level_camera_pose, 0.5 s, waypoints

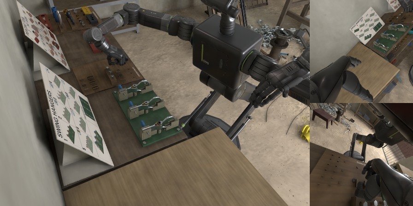R -182 822 1103, 0 100 0, 99 0 12, 14, tips 17 26 106, 17 67 108, 7 43 74, -10 40 66, -22 39 59. L 381 549 583, 0 100 0, 98 0 22, 96, tips 15 12 123, 21 -106 124, 4 -106 125, -13 -107 122, -28 -104 102. Base. Camera 861, 2 71 71, 100 -2 0
R454705526500600500599500512014t500500500i500500500m500500500r500500500l500500500 L595637396500600500598500522096t500500500i500500500m500500500r500500500l500500500 B500500500

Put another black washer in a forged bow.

R454716526500600501599500512014t500500501
